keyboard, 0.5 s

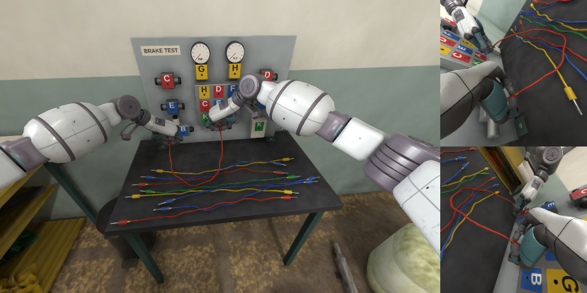R -1 426 668, -2 92 39, -100 0 -6, 0, tips 24 43 133, 27 71 136, 9 56 78. L -226 485 643, -6 93 37, -99 0 -16, 0, tips 24 -43 133, 27 -70 136, 9 -56 79. Base. Head -3 38. Camera 556, 0 62 79, 100 0 0

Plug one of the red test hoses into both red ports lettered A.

R> a2 r2 w15 q1 L> a2 r3 w14 e2
